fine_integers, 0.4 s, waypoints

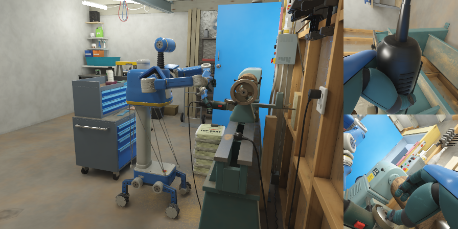R 534 -193 1136, 26 65 -72, 27 67 70, 30, tips 15 24 125, 21 69 125, 4 70 125. L 505 -39 971, 63 0 -78, -1 100 0, 36, tips 19 -26 123, 20 -75 126, 8 -78 125. Base. Camera 837 -1998 1373, -31 92 -24, 95 32 1
53371,-19339,113602,5238,27390,11112,3017,1525,2443,12451,2071,6944,12546,440,6975,12516,50465,-3857,97108,-90,24603,7,3619,1934,-2556,12333,1988,-7546,12593,768,-7804,12507,0,0,0

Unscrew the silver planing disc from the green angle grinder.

53158,-19379,113687,5170,27363,11047,3026,1538,2408,12457,2068,6966,12550,441,6968,12520,45538,-1155,95358,6,23611,13,2121,1980,-6373,10628,1990,-6373,12503,433,-6099,12005,-6,23,1
